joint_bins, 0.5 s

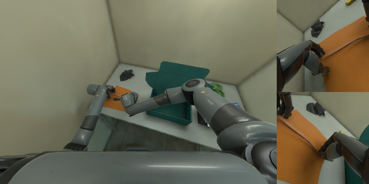R joints 66 19 -104 90 29 -77 125, 508 54 17, 0 0 -100, 95 -30 0, 0, tips 17 38 124, 24 50 125, 6 49 125, -13 48 121. L joints 6 12 -8 93 18 -60 -6, 574 235 16, 0 -1 -100, -96 28 0, 48, tips 17 -14 123, 26 -79 124, 6 -79 124, -15 -79 121. Torso joints 759. Base. Head 0 54. Camera 122 0 684, 58 0 -81, 0 -100 0

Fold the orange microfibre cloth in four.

128 128 128 128 128 128 128 0 128 128 128 128 128 128 128 128 128 128 128 128 128 128 128 127 129 128 128 125 128 126 128 128 130 128 128 130 128 128 130 128 128 128 128 128 128 128
